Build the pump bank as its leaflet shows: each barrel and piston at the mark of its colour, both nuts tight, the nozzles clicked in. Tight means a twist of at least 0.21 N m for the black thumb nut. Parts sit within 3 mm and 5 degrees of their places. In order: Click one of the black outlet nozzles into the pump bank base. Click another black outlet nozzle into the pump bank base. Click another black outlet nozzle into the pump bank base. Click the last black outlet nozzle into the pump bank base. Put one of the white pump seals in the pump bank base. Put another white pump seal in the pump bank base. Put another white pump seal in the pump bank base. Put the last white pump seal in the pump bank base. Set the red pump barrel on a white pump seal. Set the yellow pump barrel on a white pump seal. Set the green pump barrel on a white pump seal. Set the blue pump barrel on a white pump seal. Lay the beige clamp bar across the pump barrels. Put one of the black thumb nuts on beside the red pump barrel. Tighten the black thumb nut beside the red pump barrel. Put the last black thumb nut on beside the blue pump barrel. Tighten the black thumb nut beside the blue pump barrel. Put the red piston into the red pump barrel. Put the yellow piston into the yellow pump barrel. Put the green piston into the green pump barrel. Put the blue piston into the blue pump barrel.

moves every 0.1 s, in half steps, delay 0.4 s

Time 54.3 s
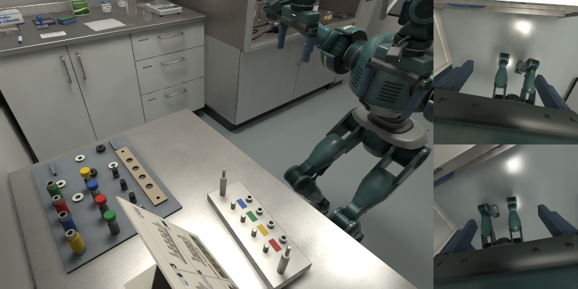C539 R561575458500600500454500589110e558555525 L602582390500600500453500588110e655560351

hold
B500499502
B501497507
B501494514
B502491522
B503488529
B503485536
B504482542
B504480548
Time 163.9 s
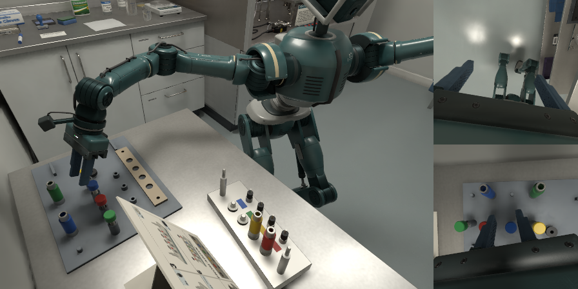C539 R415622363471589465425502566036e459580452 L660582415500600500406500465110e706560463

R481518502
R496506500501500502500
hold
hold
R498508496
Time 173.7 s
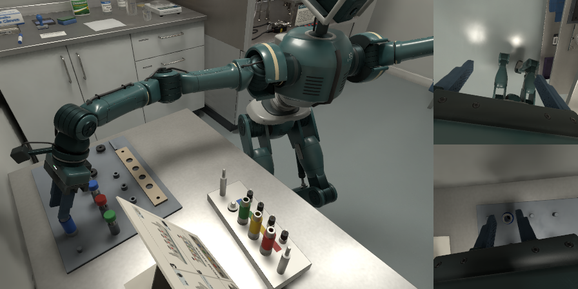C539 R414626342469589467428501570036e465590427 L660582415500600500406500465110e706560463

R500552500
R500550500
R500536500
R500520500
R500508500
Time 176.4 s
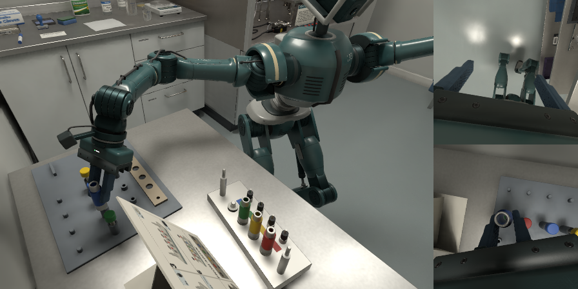C539 R439618346478588459412500547026e461582442 L660582415500600500406500465110e706560463

R610504518500466500500
R610506518501466497500
R610506519501466497500e498512496
R610508519499468498500
R608508518499470498500
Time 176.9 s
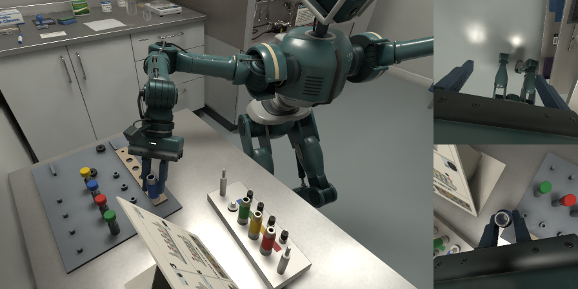C539 R469618351492588454401500516026e460579450 L660582415500600500406500465110e706560463

R603514518499472498500
R599522518499476498500
R580530516502482499500
R551536510502490499500
R524530504499496498500
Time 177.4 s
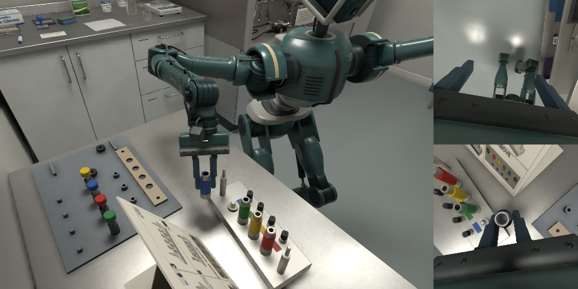C539 R499620356507588453401501486026e460581449 L660582415500600500406500465110e706560463

R508512503
hold
hold
hold
R499506498
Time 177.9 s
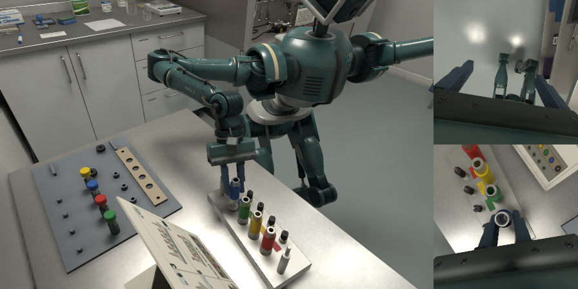C539 R514628359513588455403501475026e460582443 L660582415500600500406500465110e706560463

R498512496
R498516496
R500516500
R501516502
R500518500
R500510500
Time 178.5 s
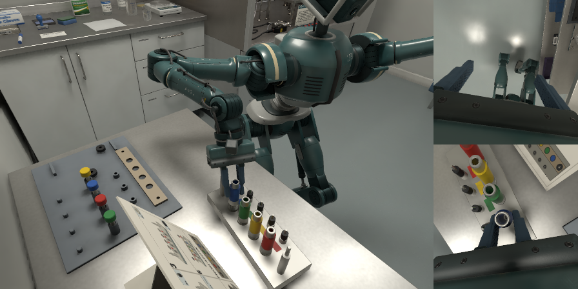C539 R514629359513588454403501475026e460582443 L660582415500600500406500465110e706560463

R500502500500498500500
hold
hold
R500502500500500500526
hold
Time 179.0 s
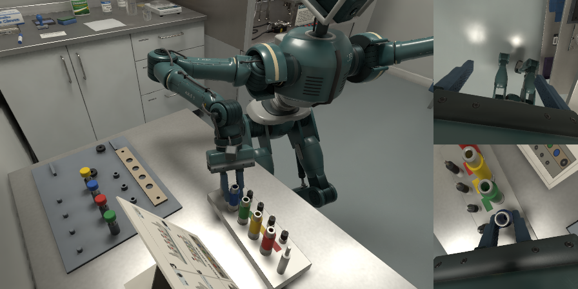C539 R514633359513588454403501475026e460582443 L660582415500600500406500465110e706560463

hold
hold
hold
hold
R500496500
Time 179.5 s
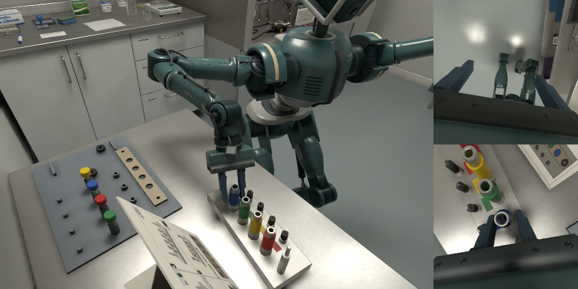C539 R514633359513588454403501474040e460582443 L660582415500600500406500465110e706560463

R500476500
R498454501
R495434503503500501500
R485424507505498502500
R465436519508494503500e499502512
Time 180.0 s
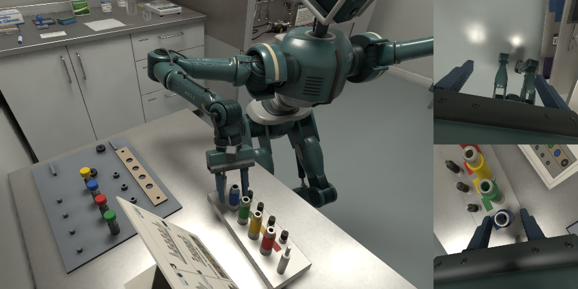C539 R514632359513588455403501474052e460582443 L660582415500600500406500465110e706560463

R439456530511490504500
R421480539513488505500
R410498544516486506500
R407512547519486507500
R407520547519486507500
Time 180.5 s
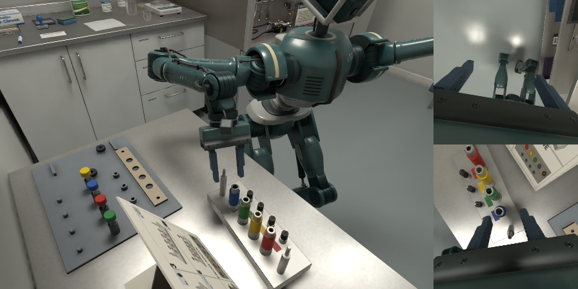C539 R508615362513590459404501471052e460582445 L660582415500600500406500465110e706560463

R407528547518484509500
R406530545518484509500
R406532545518484509500e502498523
R409534546518484511500
R410540544516486510500
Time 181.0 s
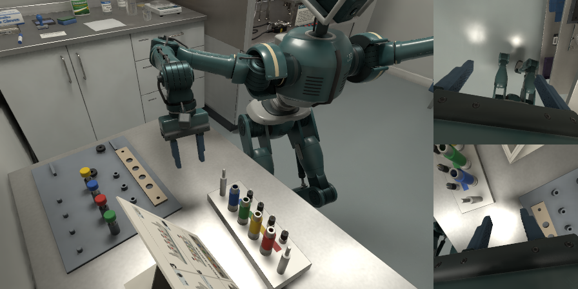C539 R483617374512596475409501458052e460578459 L660582415500600500406500465110e706560463

R414544542514486511500
R423552538511488510500
R434556533510490508500
R455554521507494506500
R478546510503496503500
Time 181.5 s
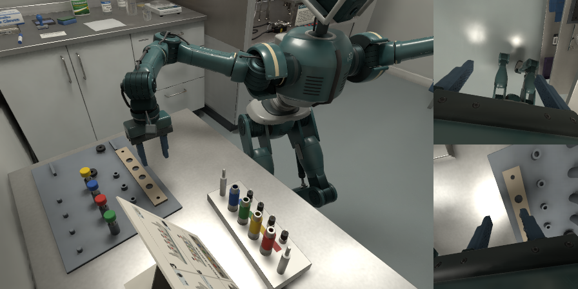C539 R458627387506600492416501445052e461577466 L660582415500600500406500465110e706560463

R491526504
hold
hold
hold
R497512499501500502500
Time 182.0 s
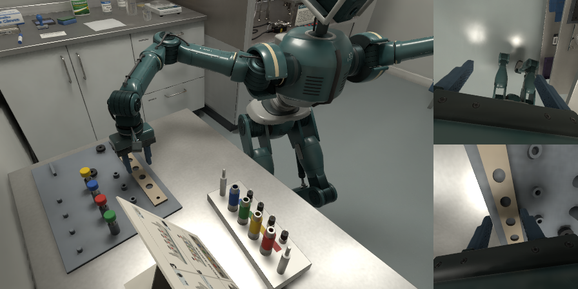C539 R445641393501600499420500439052e461577467 L660582415500600500406500465110e706560463

R493524499500500504500
R495524498
R498516501500500500500
R500514500
R500514500
R500510500
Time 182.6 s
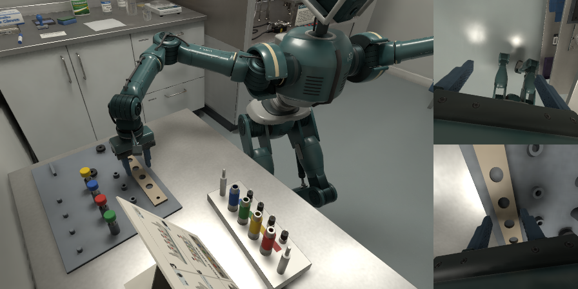C539 R444644393499600499420499440052e461577467 L660582415500600500406500465110e706560463

hold
hold
R502498499500500500460
R500500500500500500460
R500500500500500500460
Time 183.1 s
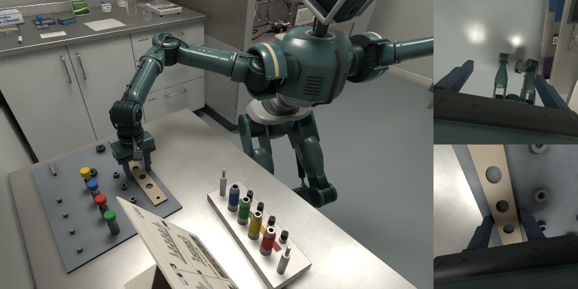C539 R444648393499600499420499440052e460578466 L660582415500600500406500465110e706560463

R500500500500500500460
R500500500500500500490
R500500500500500500490
R502496499500500500490
R506478495
R517458490
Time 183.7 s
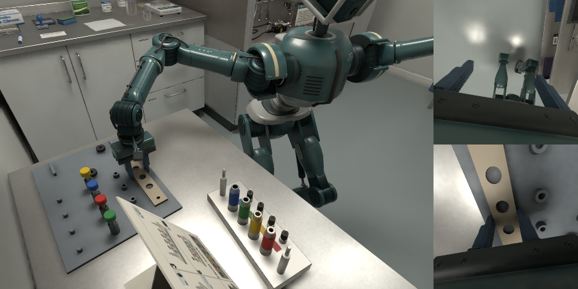C539 R444648393499600499420499440040e460578466 L660582415500600500406500465110e706560463

R540446477500502500500
R559446462e497504475
R575452452502504499500
R581458447
R585464445500504500500
R585468445500504500500
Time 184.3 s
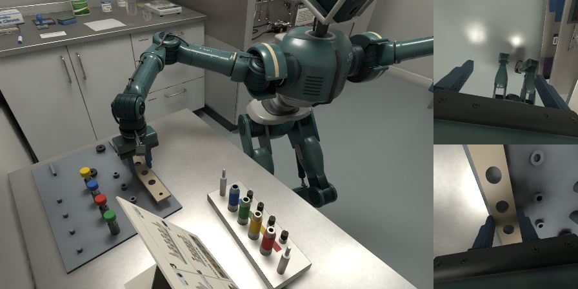C539 R448640390499600499420499440040e461576465 L660582415500600500406500465110e706560463

R585466445499506498500
R586466447499506498500
R585466445500504500500
R587466444500504500500
R587468444500504500500
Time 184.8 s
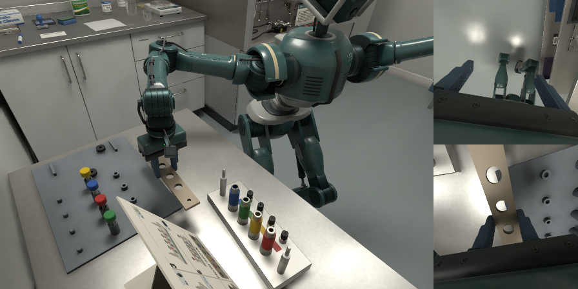C539 R471629376499600500418499443040e460579451 L660582415500600500406500465110e706560463

R583468446499504498500
R577472451499504498500e544516418 Le499500498
R568476457500504500500e539488438 Le499500498
R566478456e540478444 Le499500498
R573484453499502498500e546484443
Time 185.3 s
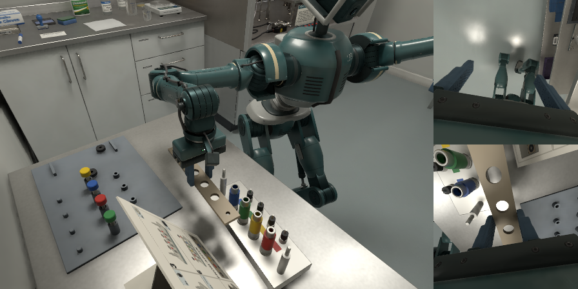C539 R495619361500600500415500447040e465590425 L660582415500600500406500465110e706560463

R570496457499504498500
R549514468
R525522482
R508514494
hold
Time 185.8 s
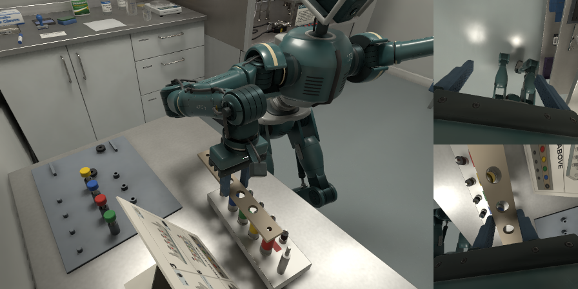C539 R515612348500600501413501450040e478589406 L660582415500600500406500465110e706560463

hold
R503506503
R505514506498500501500
R504516505
R501516502
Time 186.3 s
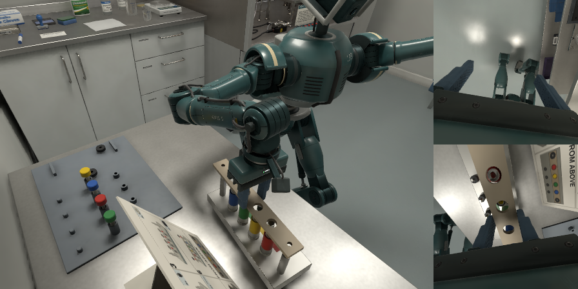C539 R522616344500600500413501451040e482590401 L660582415500600500406500465110e706560463

R500518500
R500518500
R501520502
R500520500
R498516501
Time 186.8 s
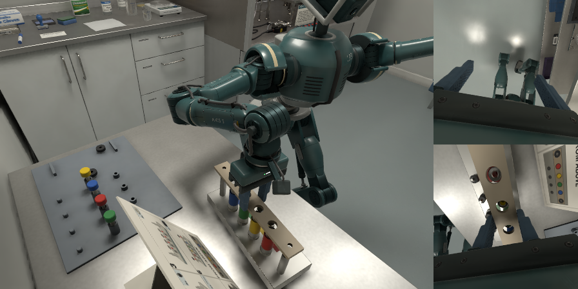C539 R523619344500600499413500451040e481591402 L660582415500600500406500465110e706560463

R500512500
R500508500
hold
hold
R500504500499498498514
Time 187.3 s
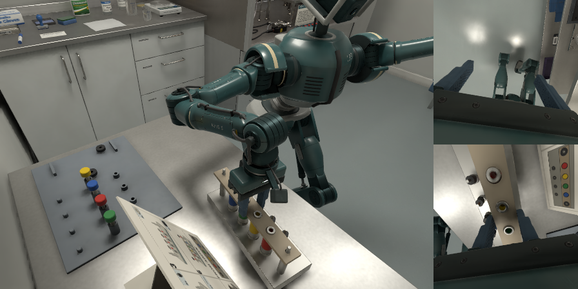C539 R523624344500600500413500451040e480593403 L660582415500600500406500465110e706560463

R500504500499498498510
hold
hold
R498486501
R497466503500502500500
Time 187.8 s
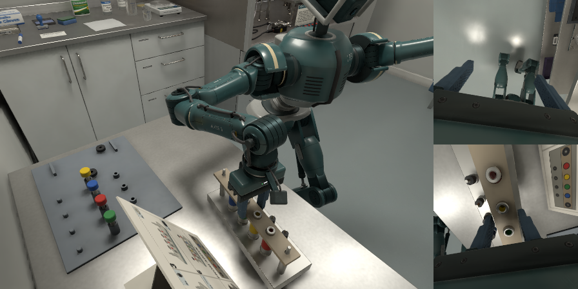C539 R523625344500600499413500450048e480593403 L660582415500600500406500465110e706560463

R482460513500504500500
R456466529500508500500
R433480542500512500500
R419496553500516500500
R414506557500518500500
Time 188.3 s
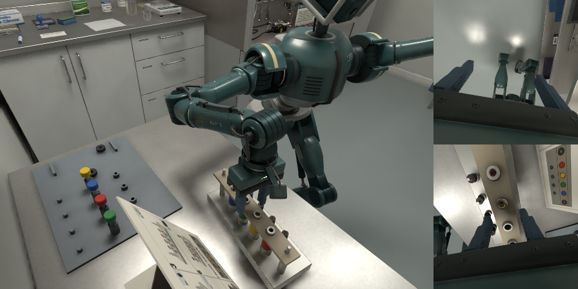C539 R522621345501600499413500451050e480592403 L660582415500600500406500465110e706560463

R412510558501520502500
R412512558503522501500
R411514556502522499500
R412514558500522500500
R412512558500522500500e479498583
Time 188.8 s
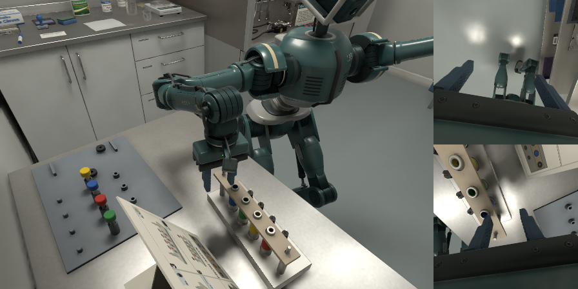C539 R502618358501600499407500464050e469591419 L660582415500600500406500465110e706560463

R414512557500522500500
R413514556500524500500
R412514558501524502500
R412512558501524502500e501480568
R411514556500524500500e504478566
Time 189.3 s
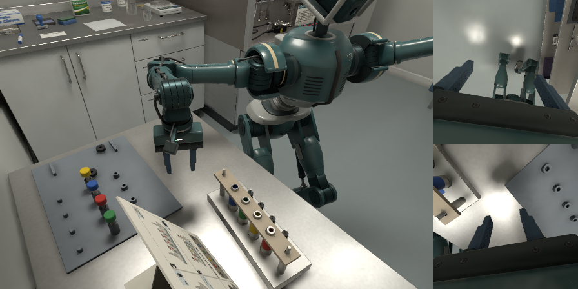C539 R477622374501600499401500484050e460589443 L660582415500600500406500465110e706560463

R411512556500524500500e505488555
R411512556500522500500
R413514556500522500500
R414514557501522502500
R412512558501522502500
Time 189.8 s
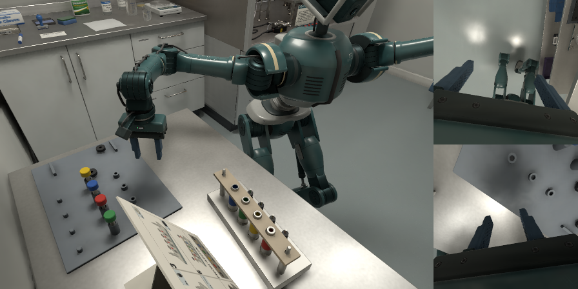C539 R453626390500600499400500508050e459585463 L660582415500600500406500465110e706560463

R411514556500522500500
R411516556500520500500
R415522555501518502500
R422530550501516502500
R439536539501512502500
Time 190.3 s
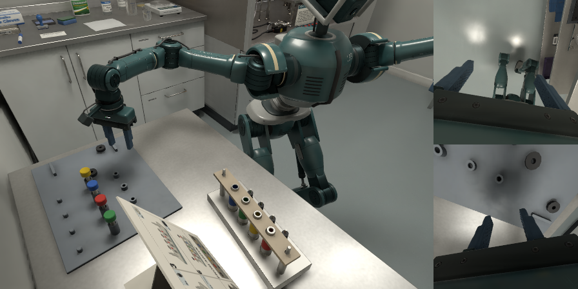C539 R428630406500600499404501529050e461584474 L660582415500600500406500465110e706560463

R461540525
R481530511
R493514503
hold
R500500500500502500500
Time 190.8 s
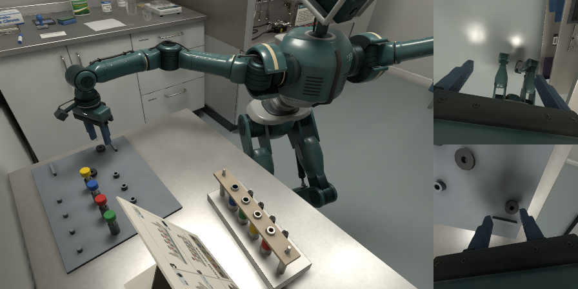C539 R408638419500600499409500543050e461586474 L660582415500600500406500465110e706560463

hold
hold
R500510496500500500491
R498520496
R497524497
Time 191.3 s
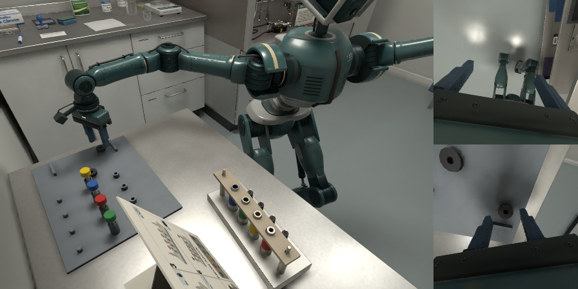C539 R406641420500600499410500543050e460587473 L660582415500600500406500465110e706560463

R499522498
R502520499
R500516500
hold
R500502500
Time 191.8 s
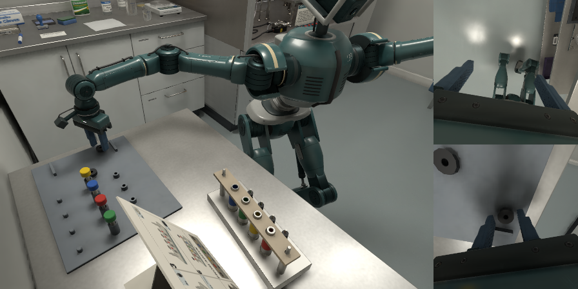C539 R406645420500600500410500543041e460589473 L660582415500600500406500465110e706560463

hold
hold
R500500500500500500460
hold
hold
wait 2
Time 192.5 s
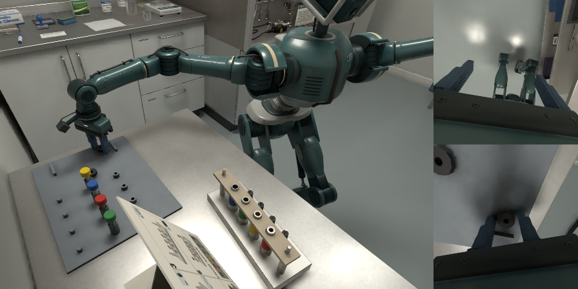C539 R406648420500600500410500543041e460590473 L660582415500600500406500465110e706560463

hold
R505488497500498500500
R514468491500494500500
R531456477500486500500
R553456458500478500500
R570464446500470500500e500496500
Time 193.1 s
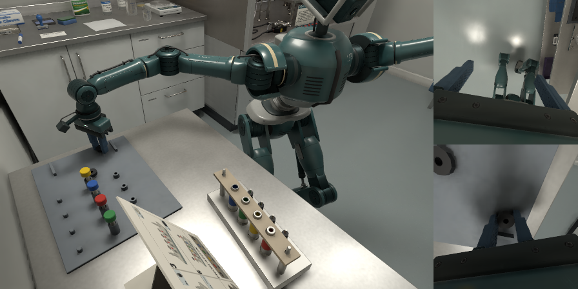C539 R406648420500600499410500543029e460590473 L660582415500600500406500465110e706560463

R578474440500466500500
R580480439500464500500
R578482440501462497500
R576484441501462497500
R573486444500464500500
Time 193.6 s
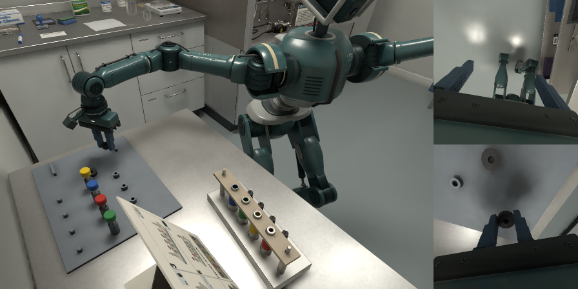C539 R417638411499600499404499527029e461587474 L660582415500600500406500465110e706560463

R570486446500464500500
R568486447499464498500
R567486449499464498500e496510458
R565486450500464500500
R564486448500464500500
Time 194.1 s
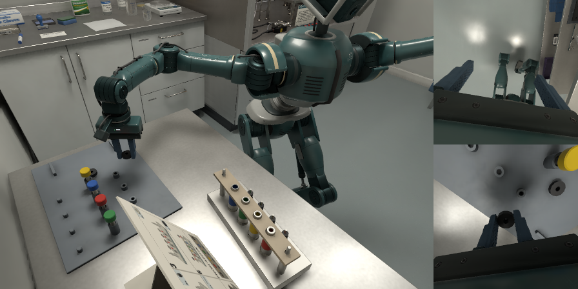C539 R438633395499600500400499492029e459586468 L660582415500600500406500465110e706560463

R565488450500464500500
R563488451500462500500
R563486451500462500500
R563486451500464500500
R563488451500464500500
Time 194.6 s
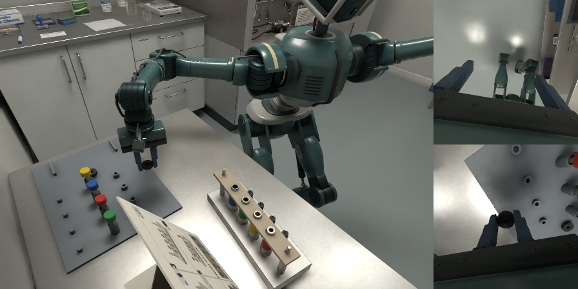C539 R457628380499600499409499458029e459587455 L660582415500600500406500465110e706560463

R562488449500464500500
R562486449500464500500
R564486448500464500500
R565486450500464500500
R565486450500464500500
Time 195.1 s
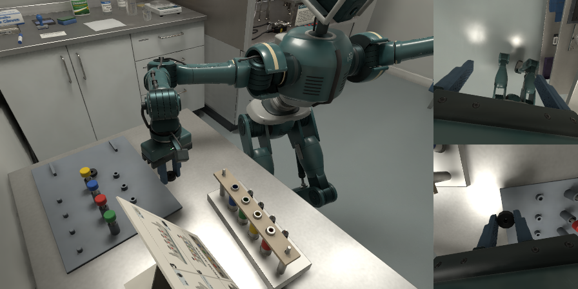C539 R475625367499600499430499429029e461588439 L660582415500600500406500465110e707560463

R566486447500464500500
R568486447500464500500
R570486446500464500500
R573486444500464500500e555494433 Le500502500
R574484441498464501500
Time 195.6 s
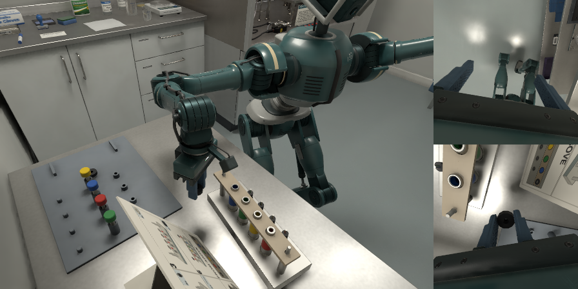C539 R493621353500600499458499409029e468591420 L660582415500600500406500465110e707560463

R576482441497462499500
R580484439499462498500e572476442
R581486436500466500500e579470448
R581486436498468501500
R570496446497476499500
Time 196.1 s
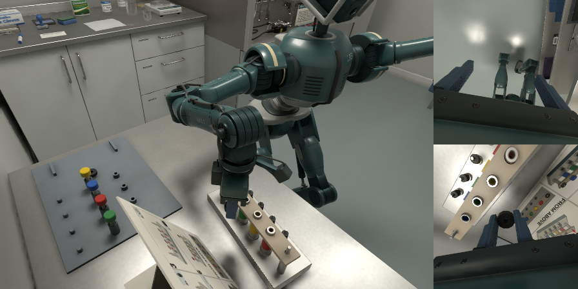C539 R513616337499600500492500400029e483590401 L660582415500600500406500465110e706560463

R548510460498486501500
R527516477
R511510490
R502502499499500498500
hold
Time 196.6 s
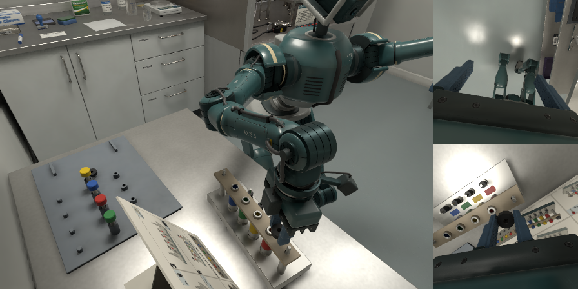C539 R535613321500600499523500403029e505584386 L660582415500600500406500465110e706561463

hold
R501508502
R503514503
R503516501
R500516500
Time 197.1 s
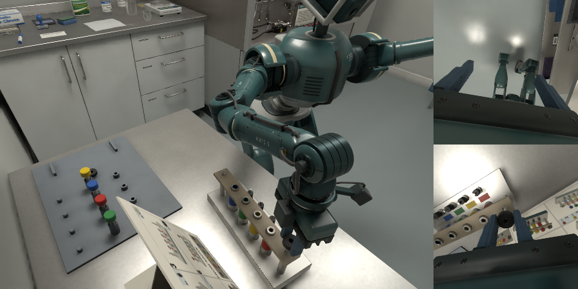C539 R538615318500600499526499403029e509584384 L660582415500600500406500465110e706561463

R500514500
R500514500
R500514500
R500514500500506500500
R500508500500542500500
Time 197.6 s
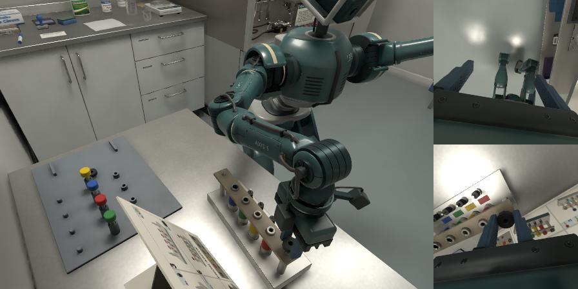C539 R538618318500600499526499403029e508586384 L660582415500600500406500465110e706561463

R500504500500580500500
R500504500500596500500e500498500
R500504500500600500500
R498504501500600500500
R498504501500598500500
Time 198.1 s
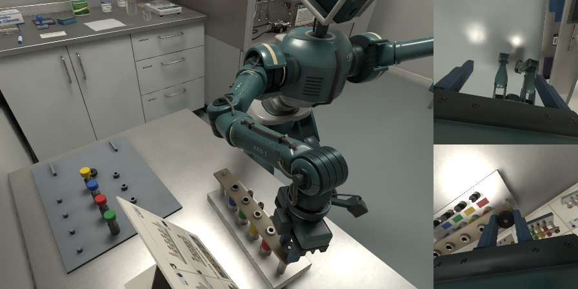C539 R539621318500600499513499401028e508588385 L660582415500600500406500465110e706561463

R498504501500600500500
R499504503500600500500
R499504503500600500500e498504501
R499504503500600500500
R499504503500598500500
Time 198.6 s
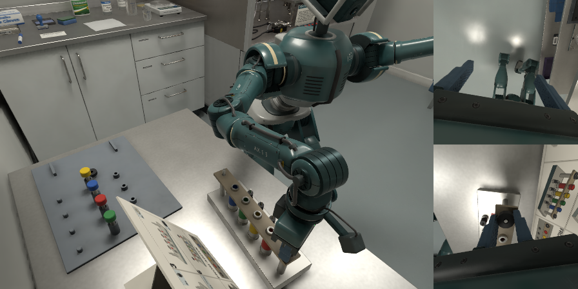C539 R538621318500600499428499430028e508588384 L660582415500600500406500465110e707560463

R499504503500598500500
R499504503500600500500e498498501
R499504503499600498500
R499504503499600498500
R501504502499598498500
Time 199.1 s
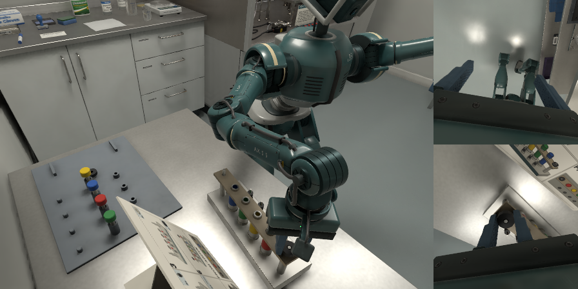C539 R538621318500600499402500518028e508590384 L660582415500600500406500465110e706560463

R501504502500598500500
R501504502500600500500
R501504502499600498500
R501504502499600498500e496502500
R501502502499600498500
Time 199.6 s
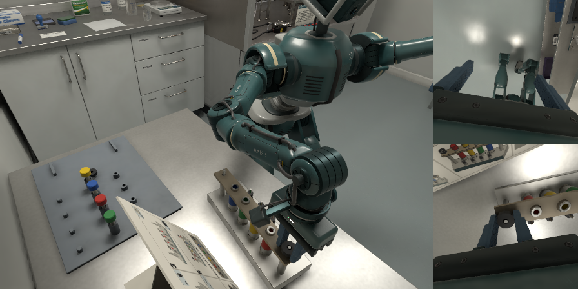C539 R538622318500600499457501590028e508590384 L660582415500600500406500465110e707560463

R501502502500592500500
R500502500500556500500
R500502500500520500500
hold
hold
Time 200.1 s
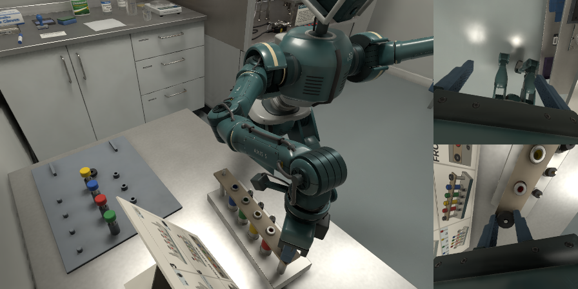C539 R538622318500600499548501588028e509591384 L660582415500600500406500465110e707560463

R500502500500500500514
R500502500500500500510
R500502500
hold
R500500500500492500500
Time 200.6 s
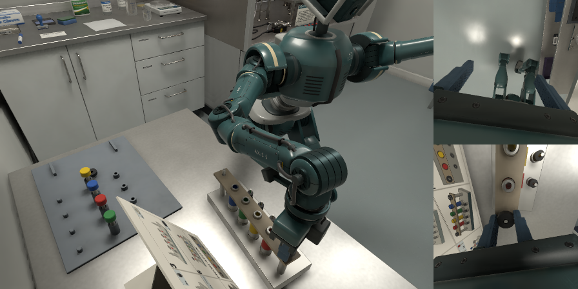C539 R538622318500600499569501573028e509592384 L660582415500600500406500465110e707560463

R500500500500456500500
R500500500500416500500
R500498500501398502500
R500498500501396502500e498488501 Le500502500
R500500500503396501500
